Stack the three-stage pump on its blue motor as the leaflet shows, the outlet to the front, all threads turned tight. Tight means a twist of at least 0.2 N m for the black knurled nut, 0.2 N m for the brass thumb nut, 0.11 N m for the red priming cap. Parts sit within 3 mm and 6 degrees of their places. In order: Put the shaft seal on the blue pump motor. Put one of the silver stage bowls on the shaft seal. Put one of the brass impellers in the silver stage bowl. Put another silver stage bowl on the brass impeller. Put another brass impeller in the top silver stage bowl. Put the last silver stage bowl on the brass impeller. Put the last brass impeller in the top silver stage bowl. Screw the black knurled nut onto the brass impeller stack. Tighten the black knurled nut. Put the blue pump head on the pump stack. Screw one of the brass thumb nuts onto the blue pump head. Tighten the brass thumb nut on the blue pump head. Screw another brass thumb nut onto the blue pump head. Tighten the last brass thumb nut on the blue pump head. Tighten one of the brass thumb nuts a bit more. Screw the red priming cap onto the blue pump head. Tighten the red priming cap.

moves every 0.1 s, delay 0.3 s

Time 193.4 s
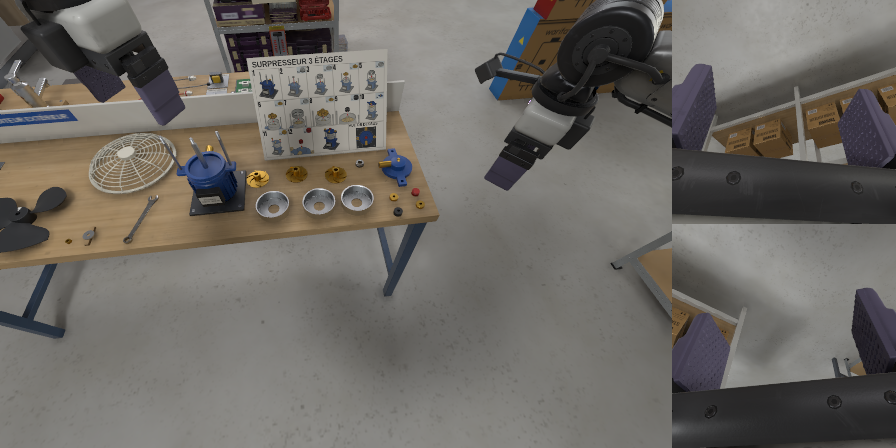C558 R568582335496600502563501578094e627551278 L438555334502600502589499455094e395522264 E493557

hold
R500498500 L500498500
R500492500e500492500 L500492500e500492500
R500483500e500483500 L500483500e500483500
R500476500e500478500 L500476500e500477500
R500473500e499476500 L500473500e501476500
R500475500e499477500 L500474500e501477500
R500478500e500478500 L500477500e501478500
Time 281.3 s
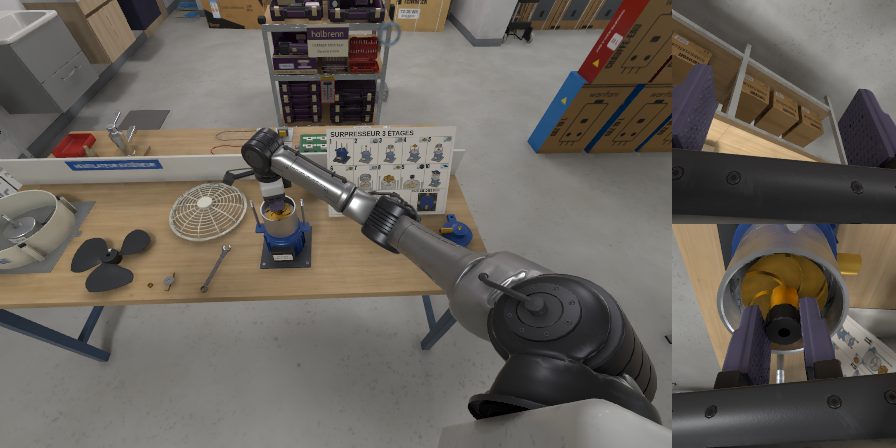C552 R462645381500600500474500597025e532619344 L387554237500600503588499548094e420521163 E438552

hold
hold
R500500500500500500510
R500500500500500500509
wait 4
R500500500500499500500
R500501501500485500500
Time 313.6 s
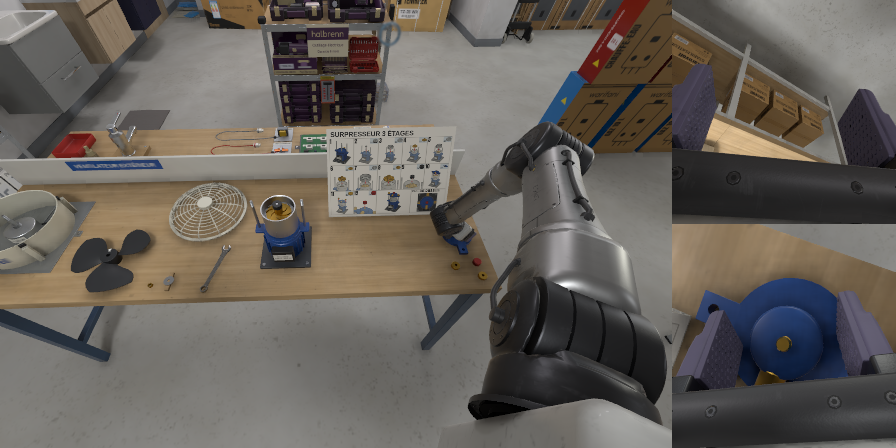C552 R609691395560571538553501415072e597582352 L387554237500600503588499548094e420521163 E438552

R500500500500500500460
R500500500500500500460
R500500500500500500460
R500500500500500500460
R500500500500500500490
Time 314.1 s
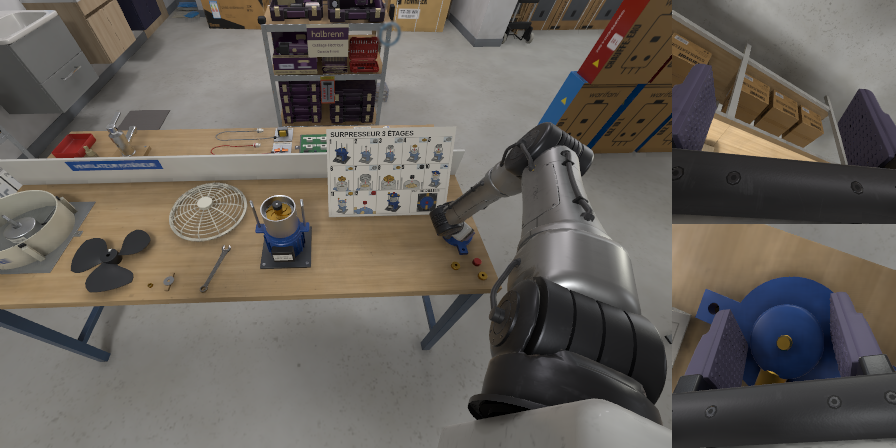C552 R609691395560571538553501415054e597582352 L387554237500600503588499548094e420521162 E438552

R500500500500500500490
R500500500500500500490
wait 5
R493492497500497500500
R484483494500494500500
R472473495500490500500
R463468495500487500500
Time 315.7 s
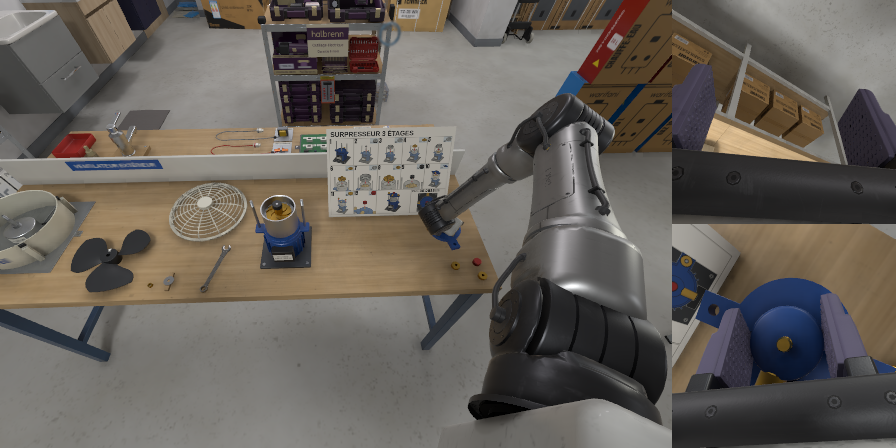C552 R588674391549571551572500431052e597568353 L387554237500600503588499548094e420521163 E438552

R450470499500485500500
R450471499500485500500
R451471499500485500500
R451471499500485500500
R450471499500486500500
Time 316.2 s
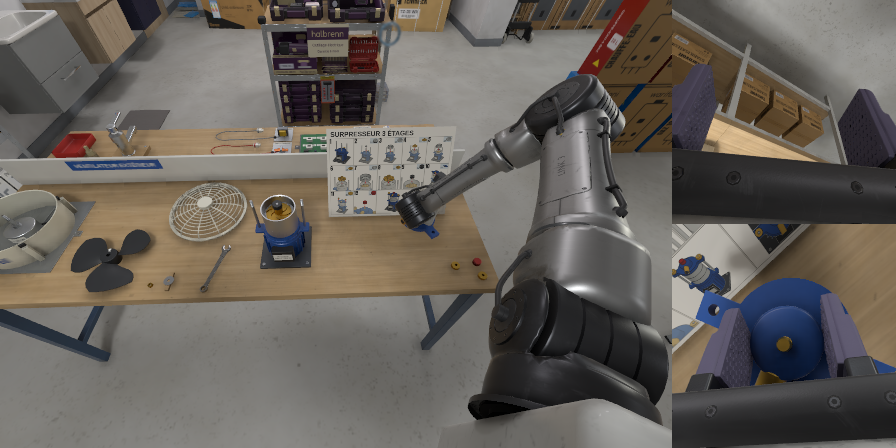C552 R561658390533571563588500453052e597562353 L387554237500600503588499548094e420521163 E438552

R450471499501486500500
R451472498501485500500
R451471498500485501500
R450471498500485501500
R450471498500485500500
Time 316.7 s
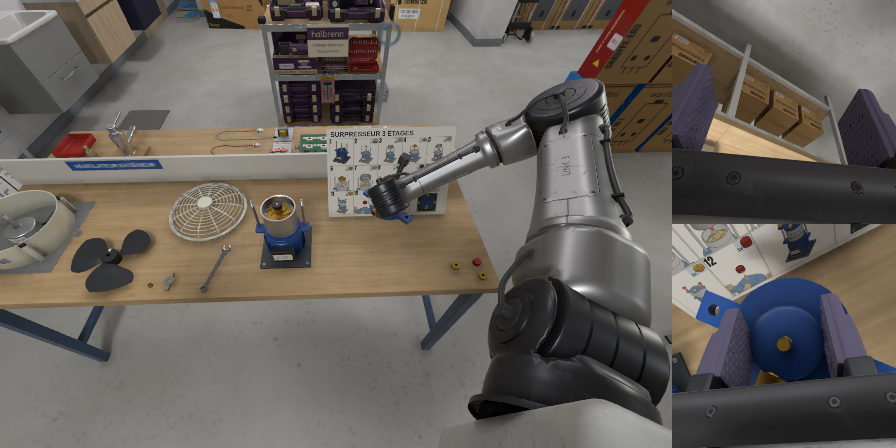C552 R535643389515570570598500479052e596565354 L387554237500600503588499548094e420521163 E438552

R449473498500485500500
R448475498500485501500
R447478497501485501500
R445483496501484500500e470535504
R444488496500483500500
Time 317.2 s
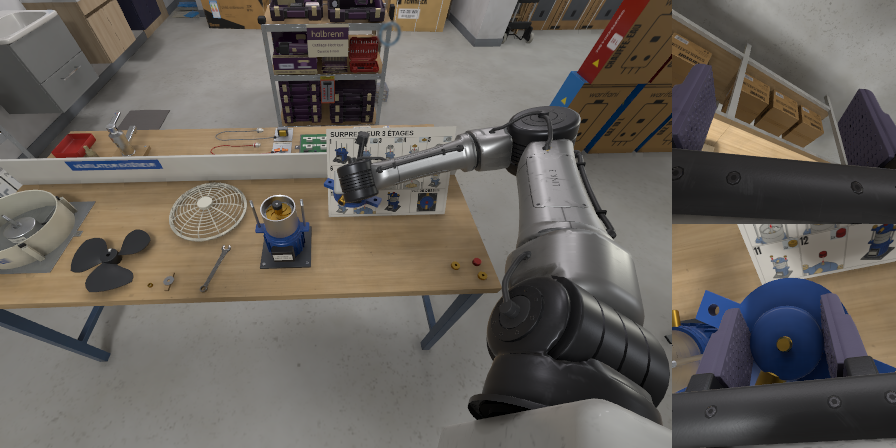C552 R508629388495571570600500507052e590579356 L387554237500600503588499548094e420521163 E438552

R443494496500483500500
R443502495500483500500
R446509495500484501500
R452513495501485501500
R464514496501488500500
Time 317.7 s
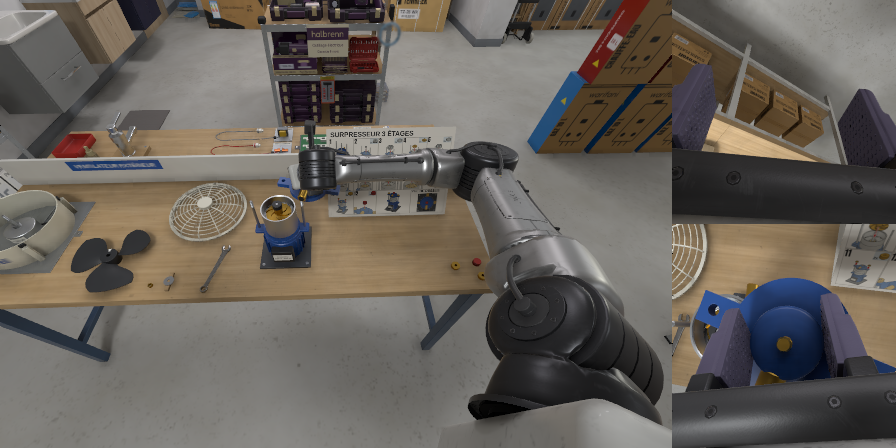C552 R478625386475571566593500536052e571597357 L387554237500600503588499548094e420521163 E438552

R476512497500492500500
R488506499
hold
hold
R501500500
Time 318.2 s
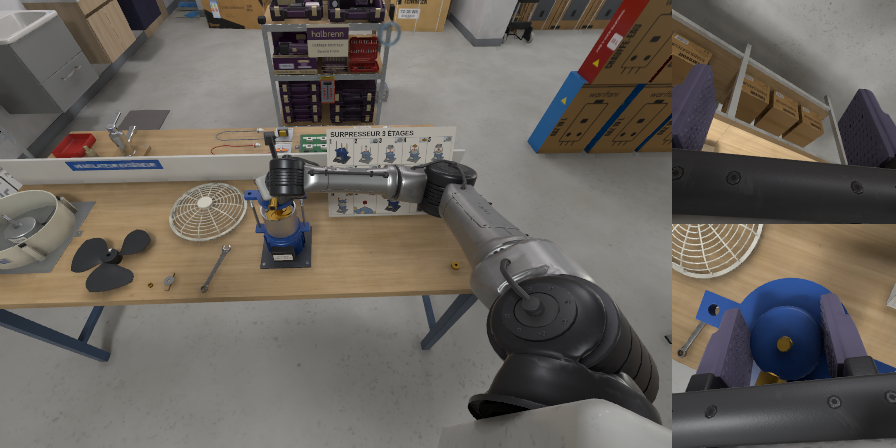C552 R460631384463570560585500553052e559605355 L387554237500600503588499548094e420521163 E438552

hold
hold
R500504500
R500508500499500500500
R500510499
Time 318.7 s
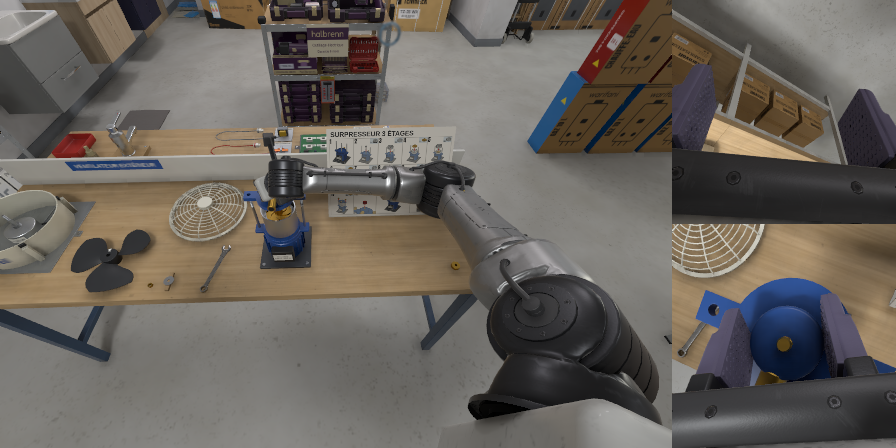C552 R460631384463570560585500553052e559605355 L387554237500600503588499548094e420521163 E438552

R500508500
R500508500
R500507500
hold
hold
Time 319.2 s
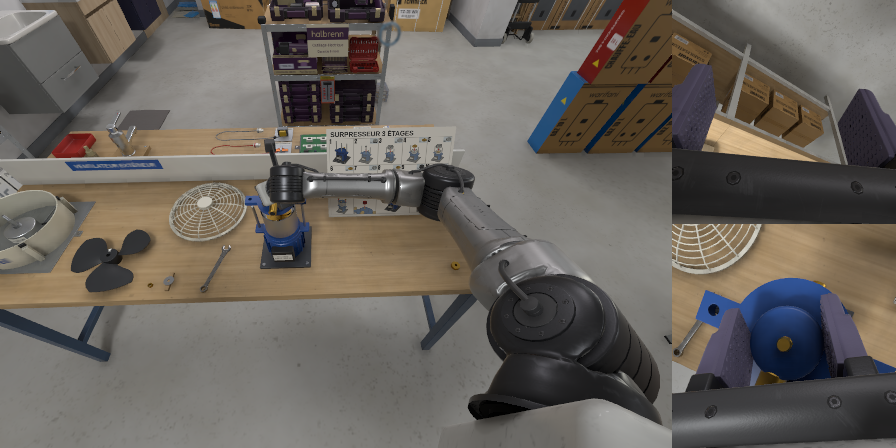C552 R460636384463571560585500553052e559606355 L387554237500600503588499548094e420521162 E438552

hold
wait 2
R500501501
R500503501
R500504500
R500504500
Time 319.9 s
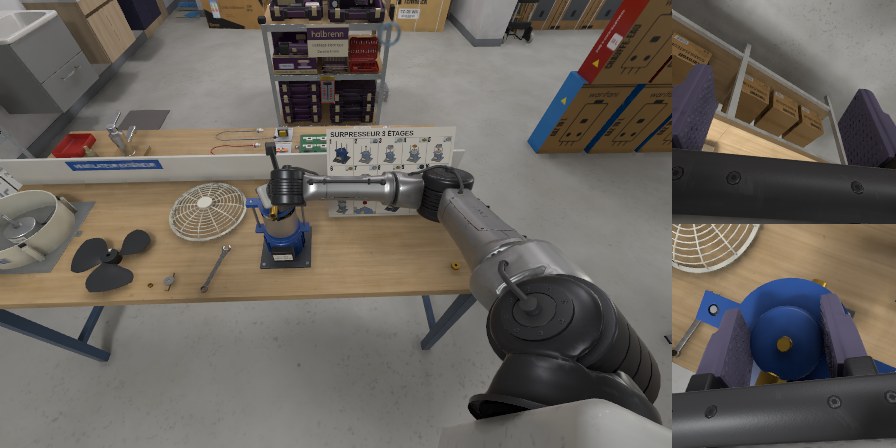C552 R460637384463571560585500553052e559607354 L387554237500600503588499548094e420521162 E438552

R500504500
R500504500
R500503500
R500503500
hold
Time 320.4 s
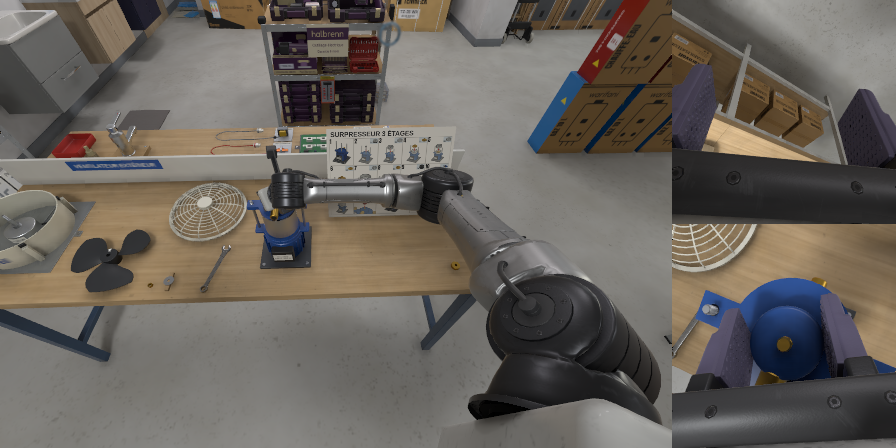C552 R460640384463571560585500553052e559608354 L387554237500600503588499548094e420521162 E438552

hold
hold
R500501500500500500516
hold
hold
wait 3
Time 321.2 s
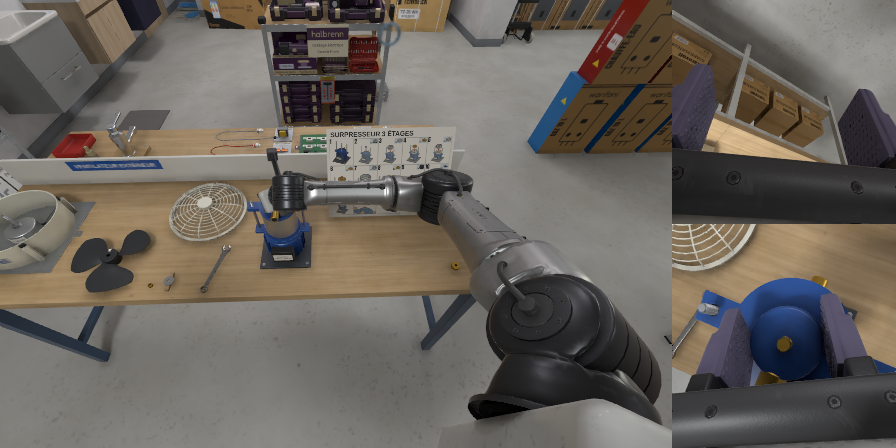C552 R460641384462571560585500553052e559608354 L387554237500600503588499548094e420521162 E438552

hold
hold
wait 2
R503490496499500499500
R509480492496501499500
R523475488493502498500
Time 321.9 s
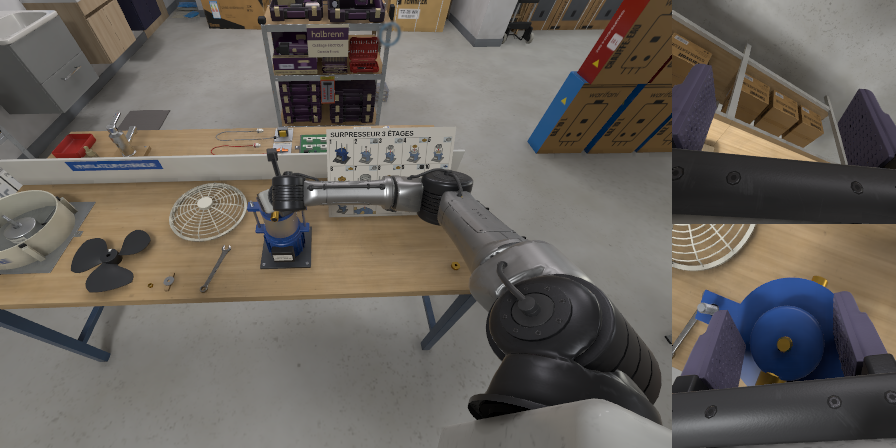C552 R460641384463571560585500553068e559608354 L387554237500600503588499548094e420521162 E438552

R537479485491502497474
R548491486490503496500
R553505488490503496500
R554515491490502496500
R554520493491502496500
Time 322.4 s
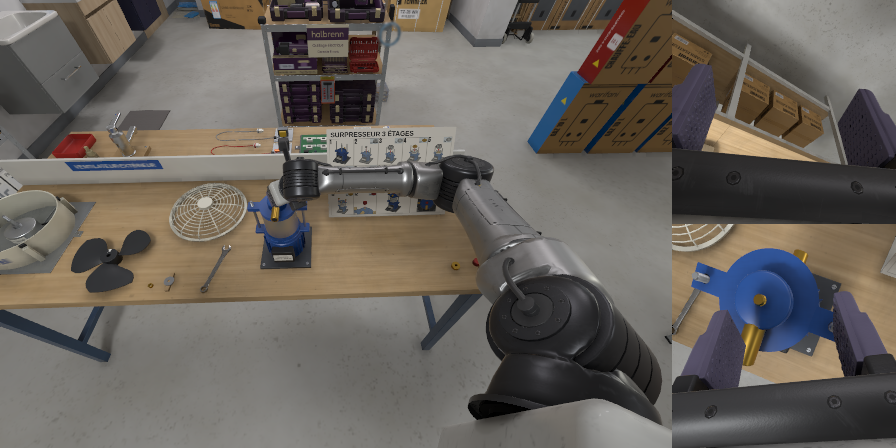C552 R475632377468579552587503550068e572598356 L387554237500600503588499548094e420521162 E438552

R553523495492502496500
R552525495492502497500
R551525495492503497500
R551525495492503496500
R551526495493502496500
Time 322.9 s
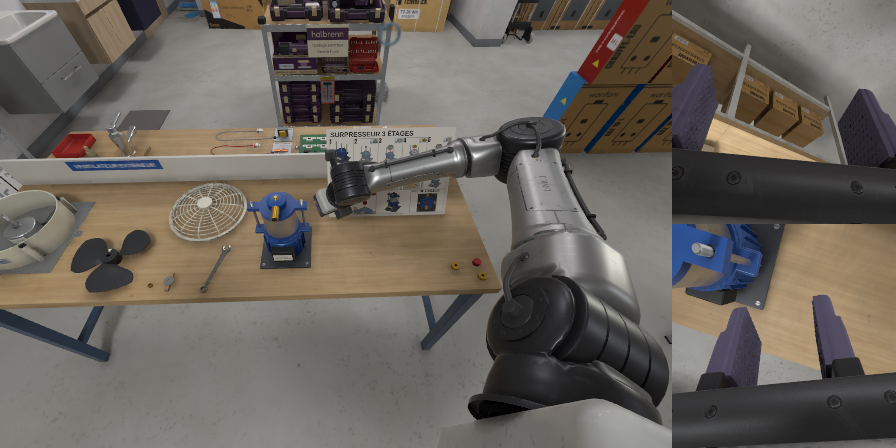C552 R503643374475588540589505545042e592575355 L387554237500600503588499548094e420521162 E438552

R551526495493502497500
R551525495493502497500
R551525496493502496500
R551525496493502496500
R551525496493503496500
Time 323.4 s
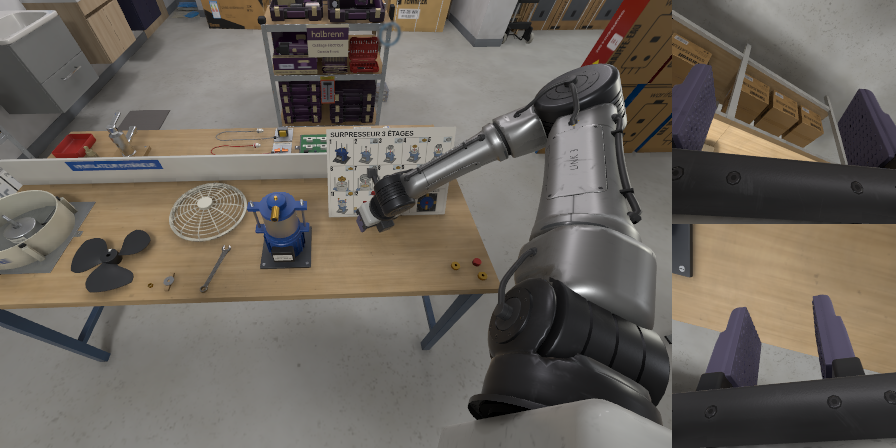C552 R531656371482594529591505541042e597556352 L387554237500600503588499548094e420521162 E438552

R551525495493503496500
R550525495493503496500
R551525495493502496500
R551525495493502496500
R551525495493503496500
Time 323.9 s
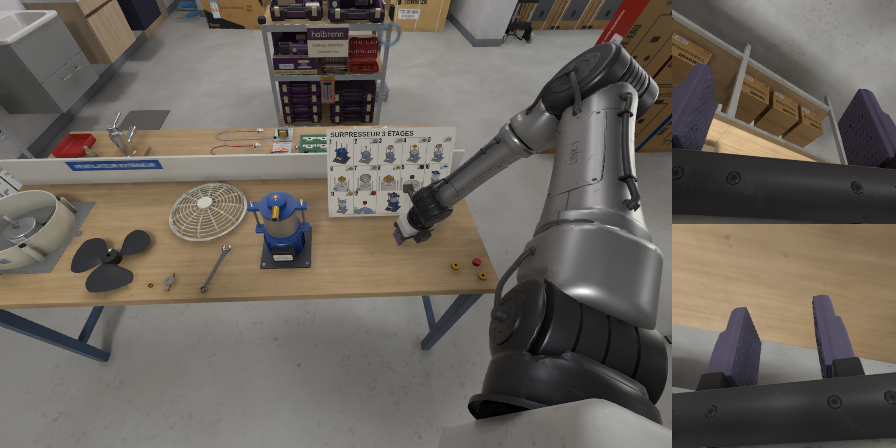C552 R558670369489598517593504536042e597551352 L387554237500600503588499548094e420521162 E438552

R548523495494503496500
R537518496496502497500
R526512498497501498500
R520510499497501498500e496507502
R519509499498501498500e495506504
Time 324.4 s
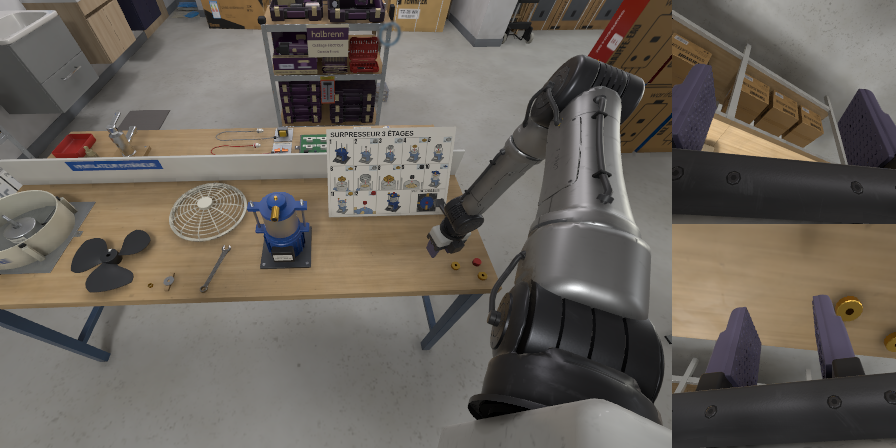C552 R583682366496600506595502531042e595556353 L387554237500600503588499548094e420521162 E438552

R518508498498501499500e491508505
R516507499498500499500e484505507
R512506499498500499500e484506507
R511506499498501499500e486508506
R508504499e493505503
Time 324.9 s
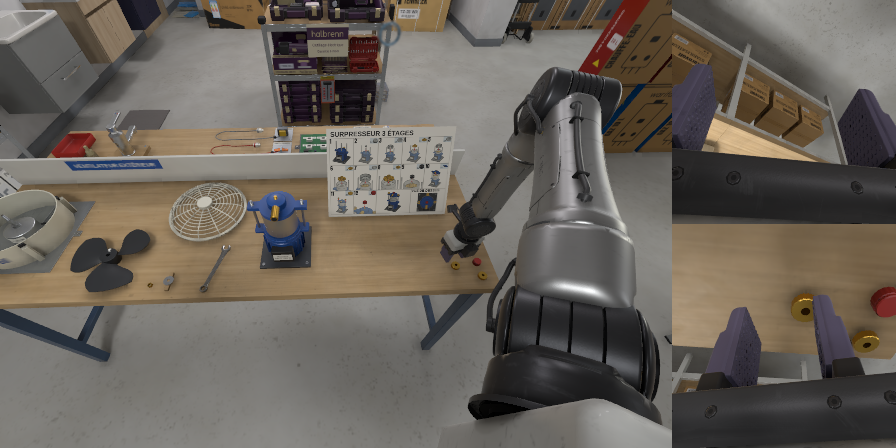C552 R593687365499600502595501530042e591559356 L387554237500600503588499548094e420521163 E438552

R504502499e498503501
R500500500500500499500
R500500500
hold
hold
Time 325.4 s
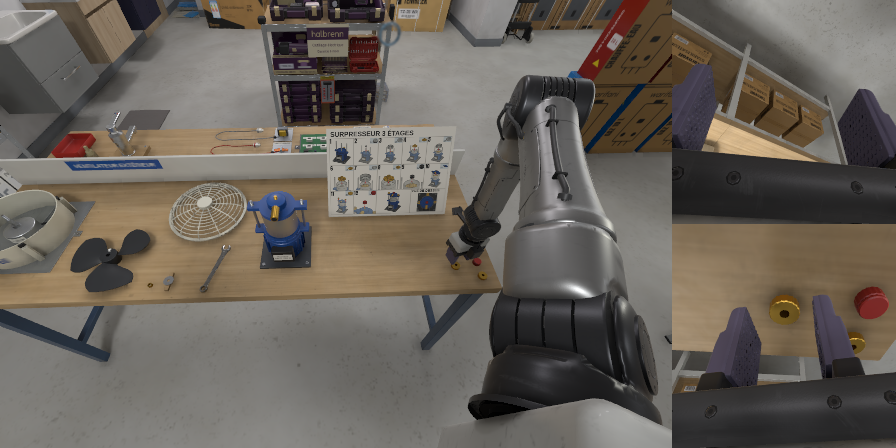C552 R596688365500600500596500529042e587561357 L387554237500600503588499548094e420521163 E438552

R501503497
R501509493
R502514491
R501517494500500501500
R500515498
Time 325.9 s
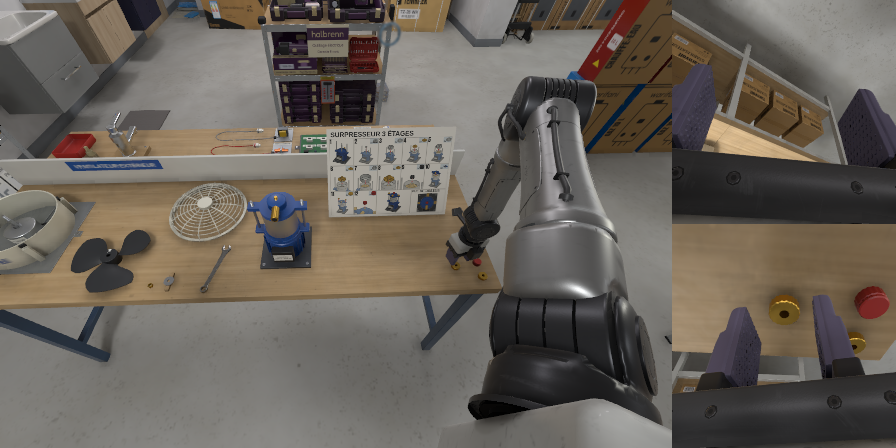C552 R597690364500600500596500529042e590563356 L387554237500600503588499548094e420521162 E438552

R501511500e501511500 Le500500501
R500506501
hold
hold
R500500500500500500460
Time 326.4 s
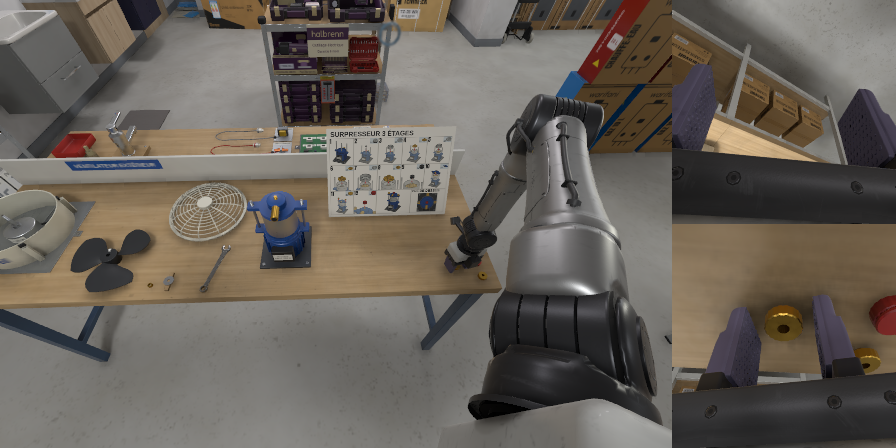C552 R597697362500600500596500529042e594569355 L387554237500600503588499548094e420521163 E438552

R500500500500500500460
R500500500500500500460
hold
hold
R500500500500500500467
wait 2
